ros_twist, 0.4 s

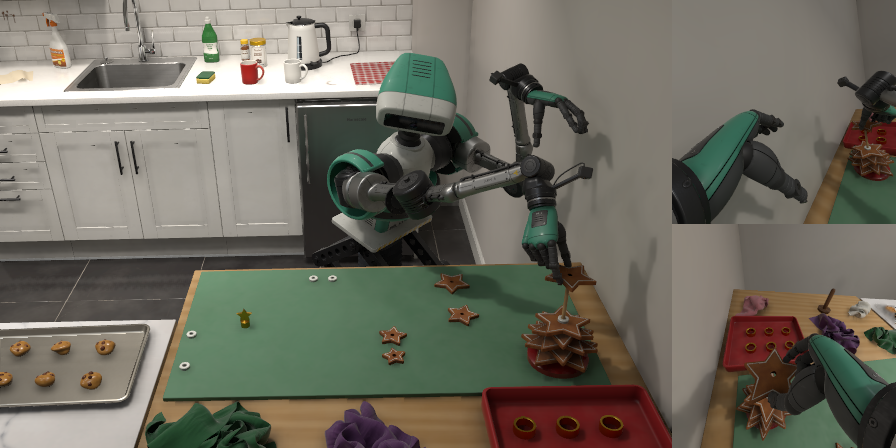R 765 -307 244, 42 13 -90, 29 -96 0, 34, tips 15 14 124, 15 81 125, 6 45 63, -10 42 56, -22 42 51. L 546 4 391, 51 -38 -77, -84 -6 -53, 96, tips 15 12 123, 21 -106 124, 4 -106 125, -12 -107 122, -28 -104 102. Base. Camera 1372 -1542 1093, -63 60 -49, 70 71 -3

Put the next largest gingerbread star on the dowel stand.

right_twist: {linear: {x: -0.001, y: -0.001, z: -0.032}, angular: {x: 0.00, y: 0.00, z: 0.00}}
right_gripper: {position: 0.018}
right_thumb: {thumb_x: 0.000, thumb_y: 0.000, thumb_z: 0.000}
right_index: {index_x: 0.000, index_y: 0.000, index_z: 0.000}
right_middle: {middle_x: 0.000, middle_y: 0.000, middle_z: 0.000}
right_ring: {ring_x: 0.000, ring_y: 0.000, ring_z: 0.000}
right_little: {little_x: 0.000, little_y: 0.000, little_z: 0.000}
left_twist: {linear: {x: 0.000, y: 0.000, z: 0.000}, angular: {x: 0.00, y: 0.00, z: 0.00}}
left_gripper: {position: 0.096}
left_thumb: {thumb_x: 0.000, thumb_y: 0.000, thumb_z: 0.000}
left_index: {index_x: 0.000, index_y: 0.000, index_z: 0.000}
left_middle: {middle_x: 0.000, middle_y: 0.000, middle_z: 0.000}
left_ring: {ring_x: 0.000, ring_y: 0.000, ring_z: 0.000}
left_little: {little_x: 0.000, little_y: 0.000, little_z: 0.000}
cmd_vel: {linear: {x: 0.000, y: 0.000}, angular: {z: 0.000}}
